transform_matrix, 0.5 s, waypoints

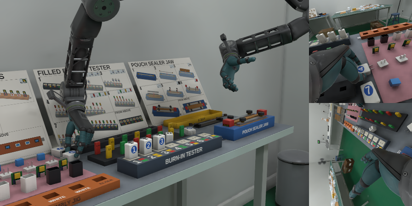R -13 -20 257, -84 54 2, 38 62 -68, 96, tips 15 -12 123, 21 106 124, 4 106 125, -13 107 122. L 369 428 22, 5 41 -91, 99 -11 0, 13, tips 15 -27 124, 15 -68 125, 6 -43 69, -10 -41 61. Base. Camera -470 1259 391, 53 -83 -18, -84 -54 0
right matrix: 0.379 0.383 -0.842 -0.013 0.567 0.624 0.538 -0.020 0.732 -0.681 0.019 0.257; gripper: 0.096; thumb: 0.015 -0.012 0.123; index: 0.021 0.106 0.124; middle: 0.004 0.106 0.125; ring: -0.013 0.107 0.122
left matrix: 0.099 0.994 0.049 0.369 0.908 -0.111 0.405 0.428 0.408 0.004 -0.913 0.022; gripper: 0.013; thumb: 0.015 -0.027 0.124; index: 0.015 -0.068 0.125; middle: 0.006 -0.043 0.069; ring: -0.010 -0.041 0.061
base: 0.000 0.000 0.000

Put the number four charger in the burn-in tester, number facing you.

left matrix: 0.099 0.994 0.049 0.368 0.908 -0.111 0.405 0.428 0.408 0.004 -0.913 0.040; gripper: 0.000; thumb: 0.020 -0.068 0.104; index: 0.023 -0.026 0.103; middle: 0.006 -0.043 0.065; ring: -0.010 -0.042 0.056
